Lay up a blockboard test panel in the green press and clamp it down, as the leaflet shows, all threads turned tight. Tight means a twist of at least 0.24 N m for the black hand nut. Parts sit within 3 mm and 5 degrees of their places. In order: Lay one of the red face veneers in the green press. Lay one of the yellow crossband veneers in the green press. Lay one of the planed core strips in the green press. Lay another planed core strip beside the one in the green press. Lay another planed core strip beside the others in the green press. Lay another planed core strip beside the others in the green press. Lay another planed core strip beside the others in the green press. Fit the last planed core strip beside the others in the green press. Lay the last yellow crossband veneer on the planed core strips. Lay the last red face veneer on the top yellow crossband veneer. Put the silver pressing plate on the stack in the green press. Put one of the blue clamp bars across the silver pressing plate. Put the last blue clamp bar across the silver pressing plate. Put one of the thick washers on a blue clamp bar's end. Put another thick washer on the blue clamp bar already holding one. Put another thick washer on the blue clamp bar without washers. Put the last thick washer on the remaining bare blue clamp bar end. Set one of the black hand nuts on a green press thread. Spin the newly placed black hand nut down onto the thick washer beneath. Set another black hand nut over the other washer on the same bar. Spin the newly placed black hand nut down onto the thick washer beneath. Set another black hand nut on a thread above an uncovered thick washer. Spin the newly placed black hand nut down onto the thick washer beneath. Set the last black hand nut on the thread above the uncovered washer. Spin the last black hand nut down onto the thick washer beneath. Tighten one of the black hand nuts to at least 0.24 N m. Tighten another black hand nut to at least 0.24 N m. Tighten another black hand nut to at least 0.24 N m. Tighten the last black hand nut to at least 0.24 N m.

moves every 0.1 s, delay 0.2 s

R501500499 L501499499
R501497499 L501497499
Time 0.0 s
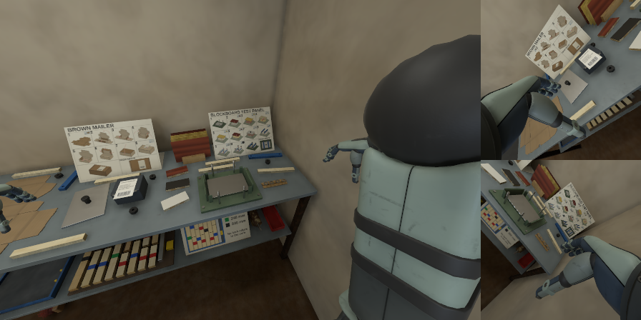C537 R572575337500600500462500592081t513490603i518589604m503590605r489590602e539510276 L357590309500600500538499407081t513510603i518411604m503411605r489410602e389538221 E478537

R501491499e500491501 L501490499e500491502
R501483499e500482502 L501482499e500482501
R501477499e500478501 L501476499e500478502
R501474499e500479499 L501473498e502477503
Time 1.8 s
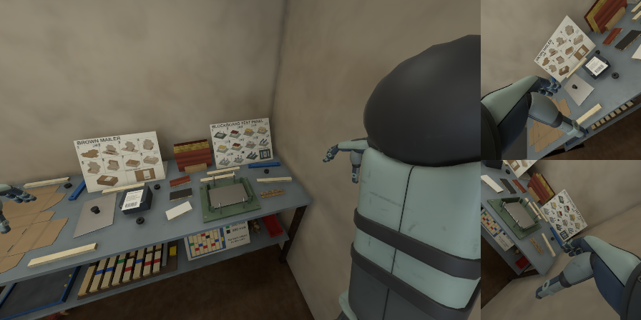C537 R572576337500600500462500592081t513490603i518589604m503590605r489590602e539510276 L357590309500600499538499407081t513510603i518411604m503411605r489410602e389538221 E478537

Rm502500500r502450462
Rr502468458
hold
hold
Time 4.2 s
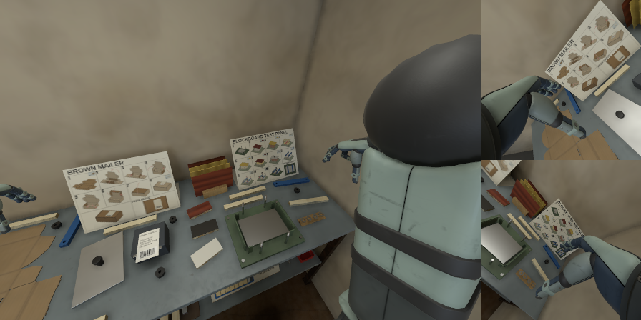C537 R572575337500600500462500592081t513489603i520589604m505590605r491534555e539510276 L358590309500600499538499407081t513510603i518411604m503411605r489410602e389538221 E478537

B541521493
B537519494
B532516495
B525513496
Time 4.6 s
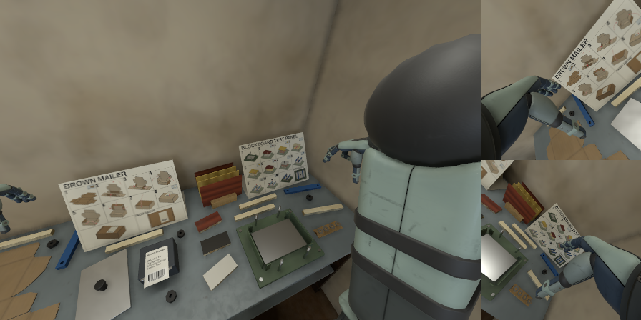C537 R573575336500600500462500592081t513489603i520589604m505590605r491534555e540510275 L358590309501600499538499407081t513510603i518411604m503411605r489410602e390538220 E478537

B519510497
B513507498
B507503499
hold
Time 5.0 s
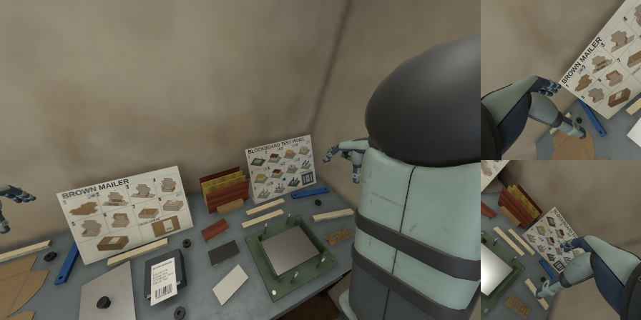C537 R573575336500600500462500592081t513489603i520589604m505590605r491534555e540510275 L358590309501600499538499407081t513510603i518411604m503411605r489410602e390538220 E478537

hold
hold
hold
hold
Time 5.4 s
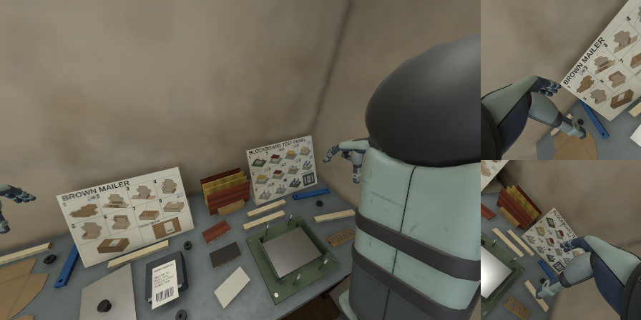C537 R573575336500600500462500592081t513489603i520589604m505590605r491534555e539510276 L358590309500600500538499407081t513510603i518411604m503411605r489410602e389538221 E478537

R491505504t500502501i500495501m500498500
R482511508502500501500t500505501i500492501m500494500
R473516513503500501500t500508501i500490501m500491500
R466520517503499501500t500510501i500490500m500490500
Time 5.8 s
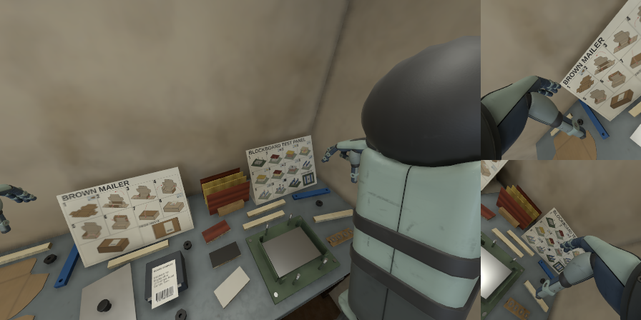C537 R571576338500600500462500592081t513490603i520588605m505589605r491534555e538510277 L357590309500600499538499407081t513510603i518411604m503411605r489410602e389538222 E478537

R462523519504499502500t500511500i500490500m500490500
R461523519505499502500t500511500i500489500m500489500
R462523518505499502500t500511500i500489500m500489500
R462523518505499502500t500511500i500489500m500489500e480511506
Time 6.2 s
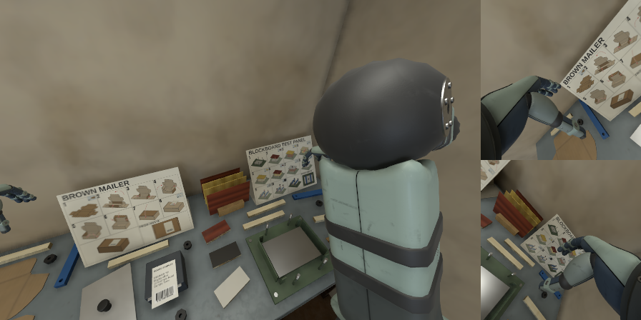C537 R556585345498600505461494592062t513501605i520574605m505578605r491534555e528514280 L357590309500600499538499407081t513510603i518411604m503411605r489410602e389538221 E478537

R462523518505500502500t500511500i500489500m500489500e483511504
R462523519505500502500t500510500m500489500e488508503
R462523519506499503500t500510500i500494500e495505504
R463523519506499503500t500504500i500496500m500495500e500503505
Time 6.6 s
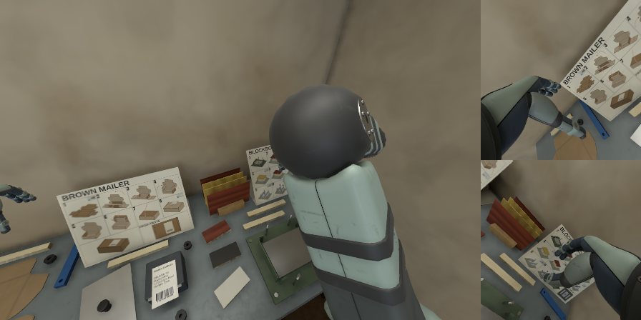C537 R539596353495599512460487591035t513514605i520560606m505564605r491534555e519519283 L358590309500600499538499407081t513510603i518411604m503411605r489410602e389538221 E478537

R463523519505499502500t500504500m500496500e502504508
R463522519505499502500t500503499i500497499m500498499e503505511
R463523519506500502500t501509497i500495498m500495498r500500499e504508515
R462524519505500502500t500502500i501500500m500499500r500500501e504511519
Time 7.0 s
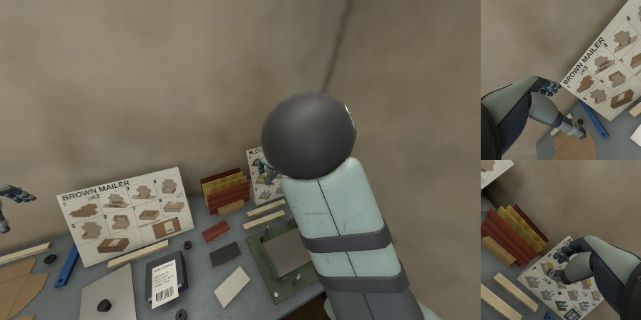C537 R521606362491598519460479589020t513522605i520554606m505555605r491534555e519521285 L358590309500600499538499407081t513510603i518411604m503411605r489410602e389538221 E478537

R462523519505499502500t500503500i500499500m500499500r501500500e503515522
R463522519505499502500t500506498i499497499m500497499r500500498e494521521
R466521517504500502500t500498501i500502501m500501501r500499500e488523518
R470518514503500502500i500503501r500500501e493521517
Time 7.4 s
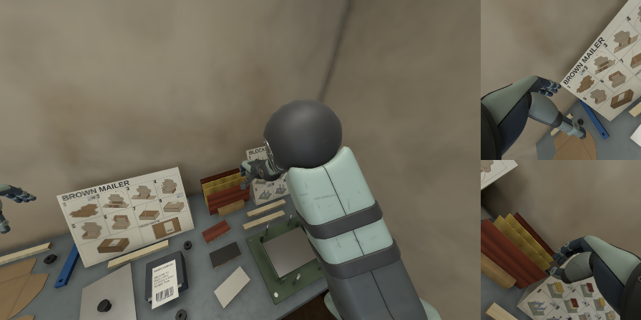C537 R503617371488596526459471587013t513527604i520552605m505553605r492534555e520525292 L358590309500600500538499407081t513510603i518411604m503411605r489410602e389538221 E478537

R479513510502500501500e497516513
R489507506m500501500
R495503502
R498501501
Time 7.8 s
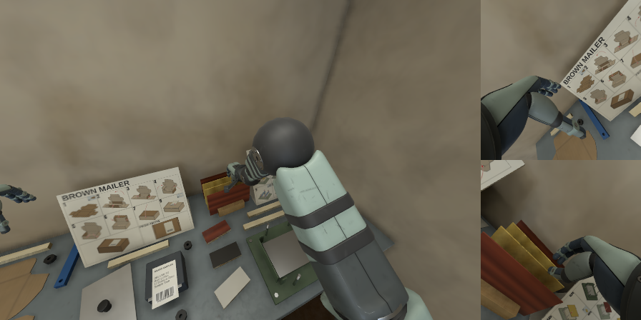C537 R490625378486594530460467585015t513526605i520553605m505553606r492534555e518533299 L358590309500600499538499407081t513510603i518411604m503411605r489410602e390538221 E478537

hold
hold
hold
R502500499
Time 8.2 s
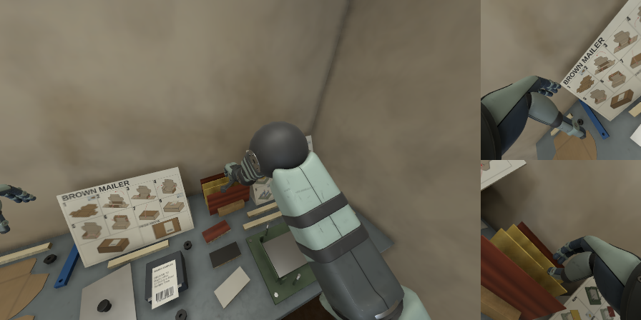C537 R488626379486594531460466585016t513525605i520554606m505554605r492534556e516535300 L358590309500600500538499407081t513510603i518411604m503411605r489410602e389538221 E478537

hold
R503500498
hold
hold
R502499499
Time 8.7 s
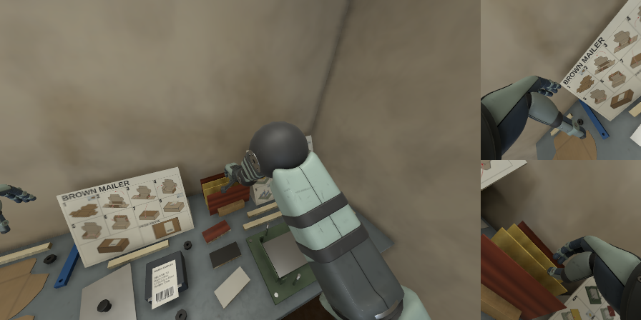C537 R488627379486594530460466585016t513525605i520554606m505554605r492534556e516535299 L358590309500600499538499407081t513510603i518411604m503411605r489410602e389538221 E478537

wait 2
R502509496501499501500
R502522492501498501500
R502527492
R502525495500499500500
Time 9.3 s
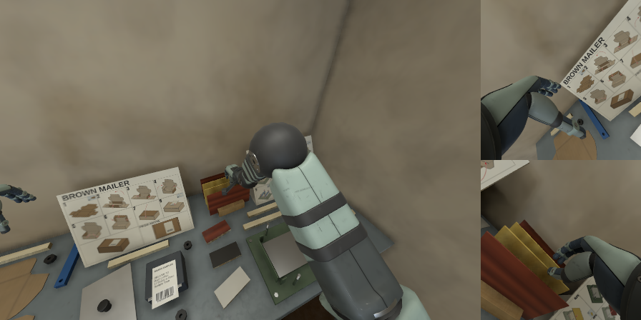C537 R488630378485594531459465584016t513525605i520554606m505554605r492534556e516536300 L358590309500600500538499407081t513510603i518411604m503411605r489410602e389538221 E478537

R501522497
R501518498
R501511499
hold
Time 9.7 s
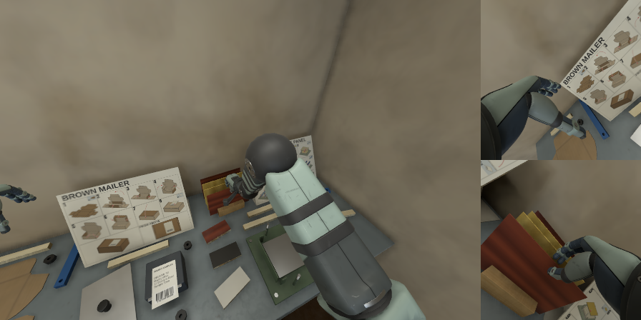C537 R488640376485594531458465584016t513525605i520554606m505554605r492534556e515543304 L358590309500600499538499407081t513510603i518411604m503411605r489410602e389538221 E478537

hold
Rt500503500i500498500m500499500
Rt500506500i500495500m500495500
Rt500507500i500494500
Rt500506500i500494500m500495500
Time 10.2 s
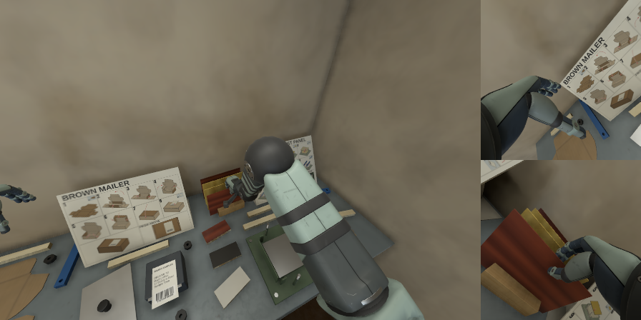C537 R488642376485594531458465584014t513526605i520553606m505553605r492534556e515545306 L358590309500600500538499407081t513510603i518411604m503411605r489410602e389538221 E478537

Rt500506500i500494500m500495500
Rt500505500i500494500m500495500
Rt500502500i500497500m500495500
Rt500507498i499496498m500498499
